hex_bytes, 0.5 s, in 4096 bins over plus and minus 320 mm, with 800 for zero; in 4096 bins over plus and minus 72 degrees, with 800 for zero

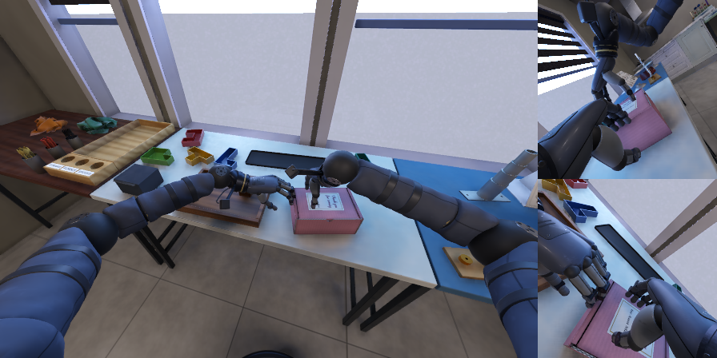R 138 442 427, 0 100 0, -1 0 100, 65, tips 15 9 125, 21 91 125, 4 87 125, -13 84 122, -27 87 109. L 44 475 420, 53 85 0, -85 53 -1, 48, tips 15 -17 125, 21 -77 125, 3 -82 126, -13 -77 122, -28 -80 110. Base. Head 4 41. Camera 557, 0 65 76, 100 0 0

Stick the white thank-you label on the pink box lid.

60F73D6668008008004538008008007FF7DE8077FC7F28038008098008008177FD8018265C780080080041E8008158008007E98008038148038007E68008077E17F8800800800800800
